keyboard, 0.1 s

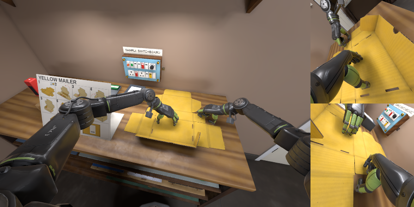R 300 586 470, -9 99 7, -80 -12 59, 24, tips 16 20 107, 16 74 108, 6 44 74, -10 40 66, -21 39 59. L 63 571 435, 0 100 1, -100 0 6, 79, tips 11 -1 124, 21 -96 126, 4 -95 124, -12 -97 122, -28 -97 106. Base. Head 12 43. Camera 588, 0 69 72, 100 0 0

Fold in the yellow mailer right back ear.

R> a4 x1 L> z4
